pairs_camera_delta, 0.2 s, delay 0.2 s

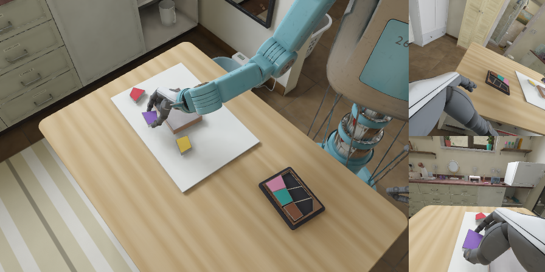R -151 -57 983, -57 61 55, -32 -78 54, 26, tips 15 18 124, 15 75 125, 7 44 66. L 476 83 823, -65 -19 73, 45 -88 16, 96, tips 15 12 123, 21 -106 124, 4 -106 125. Base. Camera 1667, 0 -57 -82

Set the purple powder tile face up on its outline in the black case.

R: position x=+35 y=+11 z=-13 rotation rx=-0.1 ry=-10.3 rz=-15.0 grip=-15 thumb thumb_x=+1 thumb_y=+6 thumb_z=-1 index index_x=+1 index_y=-5 index_z=+0 middle middle_x=+0 middle_y=+0 middle_z=-1 | L: position x=+0 y=+0 z=+0 | base forward=+0 left=+0 turn_left=+0.0
